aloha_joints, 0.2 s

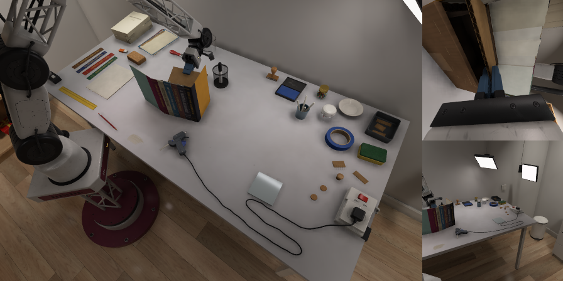R joints -30 28 15 98 -27 102 -108, 666 280 153, -48 -79 -38, -19 -32 93, 3. Camera 710 -614 903, 1 54 -84, 99 -15 -8
[-0.529, 0.492, 0.263, 1.718, -0.474, 1.781, -1.883, 0.03]

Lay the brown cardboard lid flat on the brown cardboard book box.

[-0.529, 0.492, 0.263, 1.718, -0.474, 1.781, -1.883, 0.46]
